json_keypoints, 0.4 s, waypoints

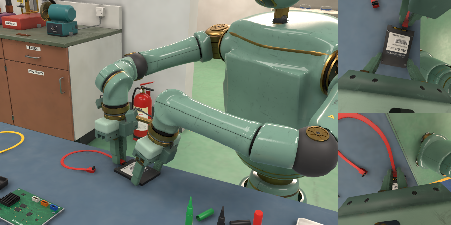R 563 -100 13, -2 6 -100, -96 -28 0, 13. L 540 4 15, 9 -31 -94, -96 -28 0, 69. Camera 924 621 484, -54 -75 -39, -82 57 4
{"right": {"points": [565.3, -107.4, 133.2, 578.9, -95.1, 13.4, 547.4, -104.4, 13.4]}, "left": {"points": [528.5, 42.2, 128.0, 497.2, -8.2, 14.6, 582.5, 16.9, 14.8]}}

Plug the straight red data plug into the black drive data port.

{"right": {"points": [562.0, -95.9, 132.6, 568.9, -84.4, 12.9, 549.8, -90.2, 13.0]}, "left": {"points": [528.8, 41.0, 125.6, 501.7, -7.9, 12.3, 577.5, 14.7, 12.0]}}
